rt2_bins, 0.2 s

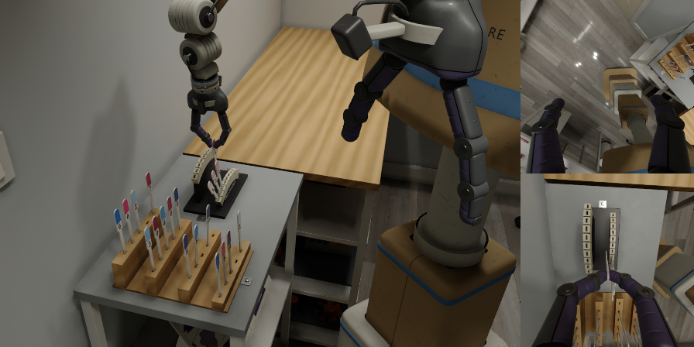R 239 -514 177, -11 -6 -99, -70 72 4, 0, tips 0 -6 145, 0 7 146. L 369 178 536, 0 0 -100, 0 -100 0, 126, tips 0 75 146, 0 -74 147. Base. Camera 672 441 770, -43 -72 -54, -87 50 2

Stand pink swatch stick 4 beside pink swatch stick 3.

0 128 128 128 128 128 128 255 128 128 128 128 128 128 128 128 128 128 128 128 0 128 128 128 128 128 128 128 128 128
